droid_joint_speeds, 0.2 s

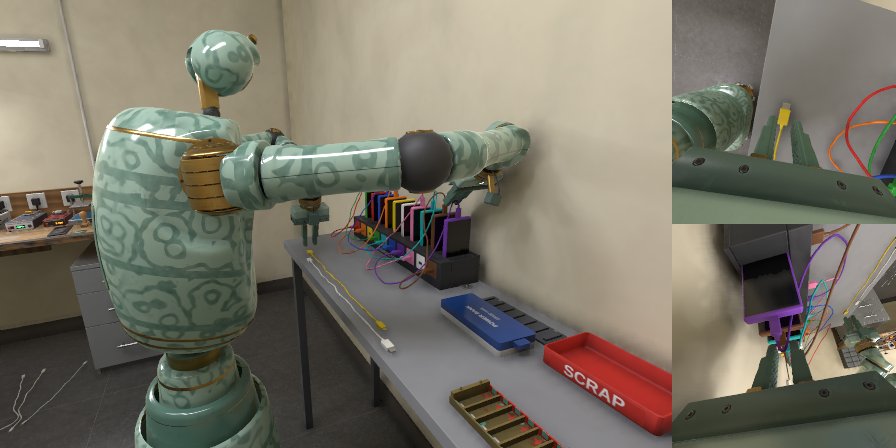R joints 105 31 -93 60 -68 83 -93, 640 -114 208, -1 73 -68, -100 -1 0, 17. L joints 110 48 -117 134 -132 100 -34, 366 229 44, 0 20 -98, 100 0 0, 21. Torso joints 248. Base. Camera 62 -863 406, 33 91 -26, 94 -35 -4

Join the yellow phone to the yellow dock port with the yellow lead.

[0.50, 0.34, -0.17, 0.60, -0.30, 0.23, 0.41, 0.84, 0.00, 0.00, 0.00, 0.00, 0.00, 0.00, 0.00, 0.81, 0.000, 0.000, 0.000, 0.00]
